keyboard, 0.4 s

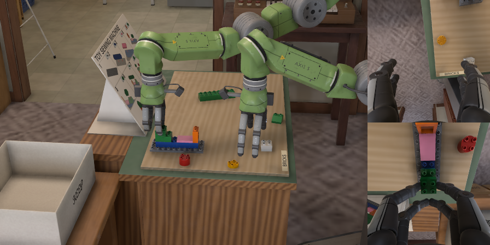R -104 816 1475, 0 100 0, -10 0 -99, 26, tips 18 -21 146, 18 21 147, -18 6 142, -18 -5 141. L 166 756 1301, 0 100 0, 26 0 96, 126, tips 18 74 147, 18 -74 147, -18 -74 147, -18 74 147. Base. Camera 891, -1 48 88, 100 2 0

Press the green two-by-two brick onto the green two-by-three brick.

R> r2 z6 thumb 0 -5 0 index 0 4 -1 middle 0 5 1 ring 0 -5 1
